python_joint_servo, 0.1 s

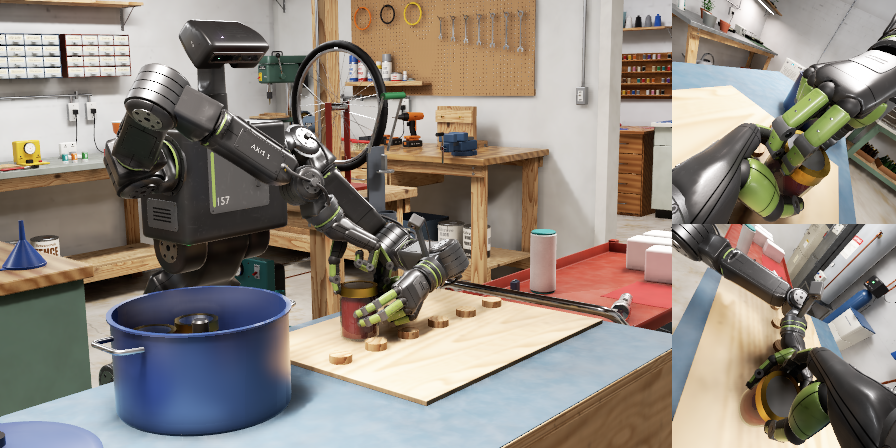R joints 122 23 -134 111 95 -19 22, 448 -14 988, 1 0 -100, 49 87 0, 64, tips 14 8 124, 24 86 125, 6 87 125, -10 43 56, -22 42 51. L joints 40 22 -39 78 103 -70 2, 453 -12 938, -63 -64 -43, -72 70 1, 64, tips 14 -7 124, 24 -85 125, 6 -87 125, -10 -43 56, -22 -42 51. Torso joints 443. Base. Camera 1516 -1179 1383, -68 71 -17, 72 69 -3
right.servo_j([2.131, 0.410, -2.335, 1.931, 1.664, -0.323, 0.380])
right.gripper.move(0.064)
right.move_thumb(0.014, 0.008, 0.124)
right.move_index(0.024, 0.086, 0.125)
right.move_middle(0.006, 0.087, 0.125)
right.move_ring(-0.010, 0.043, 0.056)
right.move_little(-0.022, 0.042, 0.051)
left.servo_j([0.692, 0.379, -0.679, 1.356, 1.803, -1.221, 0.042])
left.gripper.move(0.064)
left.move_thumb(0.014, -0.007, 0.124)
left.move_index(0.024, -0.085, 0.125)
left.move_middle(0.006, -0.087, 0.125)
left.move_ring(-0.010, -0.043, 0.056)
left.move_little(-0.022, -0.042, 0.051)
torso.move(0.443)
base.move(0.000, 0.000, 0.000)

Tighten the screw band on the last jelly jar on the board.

right.servo_j([2.149, 0.387, -2.343, 1.979, 1.320, -0.373, 0.872])
right.gripper.move(0.049)
right.move_thumb(0.018, 0.032, 0.121)
right.move_index(0.023, 0.074, 0.124)
right.move_middle(0.006, 0.076, 0.124)
left.servo_j([0.660, 0.393, -0.671, 1.398, 1.784, -1.171, 0.065])
left.gripper.move(0.049)
left.move_thumb(0.017, -0.046, 0.116)
left.move_index(0.022, -0.066, 0.123)
left.move_middle(0.006, -0.067, 0.121)
left.move_little(-0.021, -0.042, 0.051)
torso.move(0.445)
